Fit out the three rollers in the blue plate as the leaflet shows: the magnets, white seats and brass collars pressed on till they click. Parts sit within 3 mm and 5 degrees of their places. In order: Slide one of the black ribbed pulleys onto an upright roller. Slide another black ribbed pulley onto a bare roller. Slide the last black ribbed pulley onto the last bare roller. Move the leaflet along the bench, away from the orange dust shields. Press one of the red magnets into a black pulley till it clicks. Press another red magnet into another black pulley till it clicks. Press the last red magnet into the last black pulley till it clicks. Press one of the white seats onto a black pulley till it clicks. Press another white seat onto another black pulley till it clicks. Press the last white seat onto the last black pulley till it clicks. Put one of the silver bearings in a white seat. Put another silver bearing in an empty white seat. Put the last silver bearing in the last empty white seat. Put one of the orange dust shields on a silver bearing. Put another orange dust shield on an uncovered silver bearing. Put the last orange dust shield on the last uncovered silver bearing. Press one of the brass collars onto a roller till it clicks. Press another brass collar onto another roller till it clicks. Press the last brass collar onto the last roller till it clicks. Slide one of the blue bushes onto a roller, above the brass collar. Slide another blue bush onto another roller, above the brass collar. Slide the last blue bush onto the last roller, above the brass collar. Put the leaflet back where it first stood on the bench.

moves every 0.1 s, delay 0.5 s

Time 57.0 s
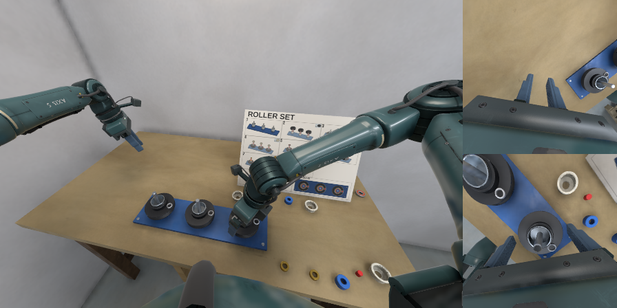C538 R510606312485598514566500575103e588523310 L413583367525596511541500409028e394529284

R546479515504496517500 L495508479500509500500
R547486515504496518500 L497509487500506500500
R548491514504496518500 L499508494
R549496513504496518500 L499506498499501500500
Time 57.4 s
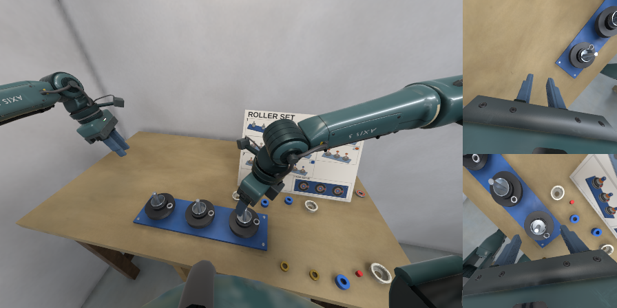C538 R516586314477596515564503577070e605518298 L409579351527596505519500402028e383527273

R549498512503496518500
R549499511503497518500 L500500500
R548499509502498518500e505521459
R549500507502498518500e502519467
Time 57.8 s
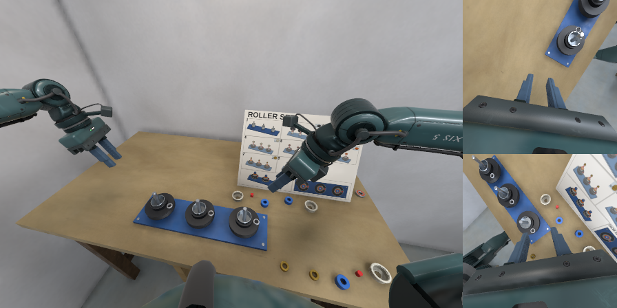C538 R534578320453586518557514581036e627535271 L407582344528596503507501400028e379528268

R549500506502498518500e500516476
R549500505501499519500e499512485
R548500504500499519500e499508492
R548501502499500518500e499506497
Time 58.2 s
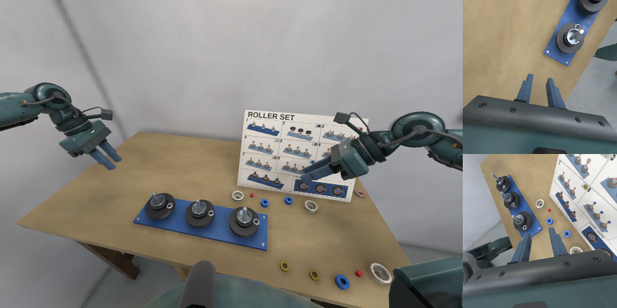C538 R555577324431570519548524584036e633546249 L407583343528596502507500400028e379528268

R547502500499500518500
R543503498498501516500
R538504498498501514500e501492508
R530506498498501511500e501489511
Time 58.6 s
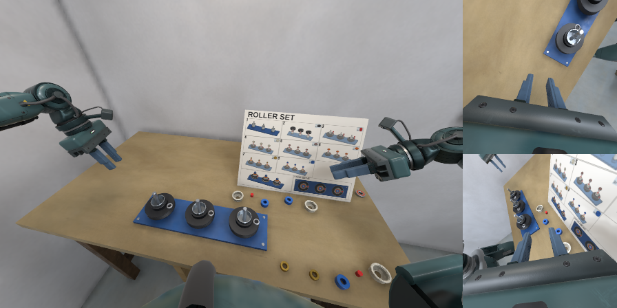C538 R575577326414548519538535585036e632552242 L407583343528596502507500400028e379528269

R523508499499501509500e501489513
R514508499499500505500e500492510
R506508499499500502500e501495509
R501504500
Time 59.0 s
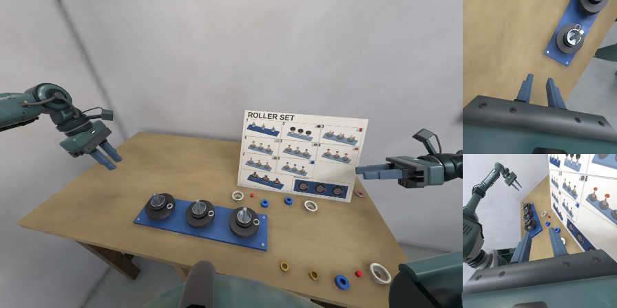C538 R594578326405526519529545584036e632552243 L407584343528596502507500400028e379529268

hold
hold
hold
B499499500
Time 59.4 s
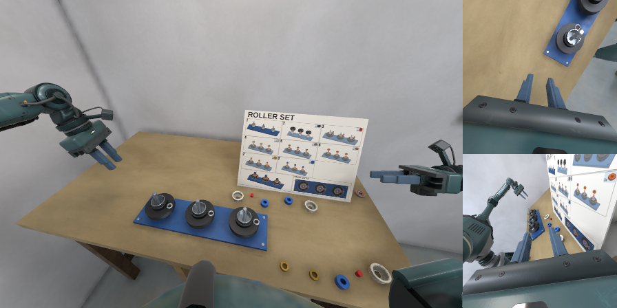C538 R602581325403515519524549583036e633548248 L407583343528596502507500400028e379529268

B498495503
B495488507
B491480513
R501501500500500501500 B488473516
B486469519
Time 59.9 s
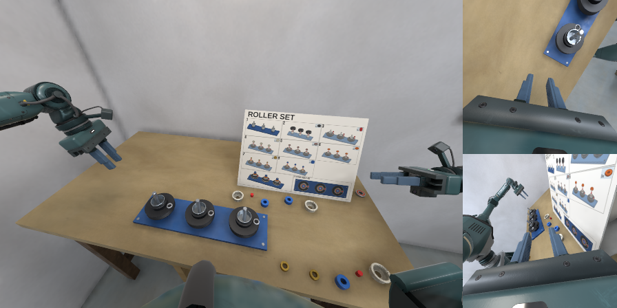C538 R603581325403515519525550583036e633547248 L407583343528596502507500400028e379528268

B487469519
B488472517
B490478513
R500500500 B493485509
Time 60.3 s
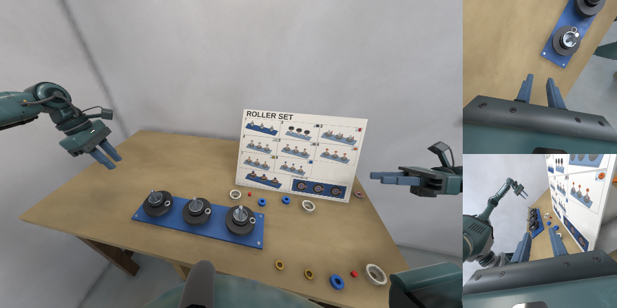C538 R603581325403515519524550583036e631547248 L407583343528596502507500400028e378528270

hold
hold
hold
hold
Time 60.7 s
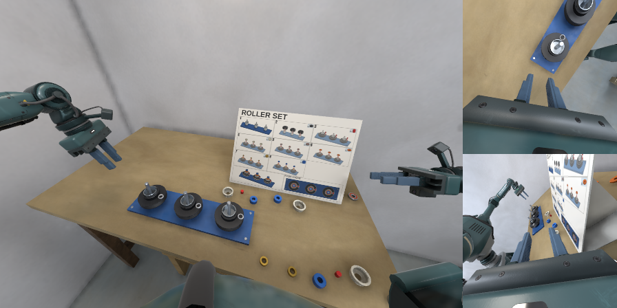C538 R602581325403515519524550583036e632547248 L407583343528596502507500400028e379528268

hold
hold
hold
R502500506
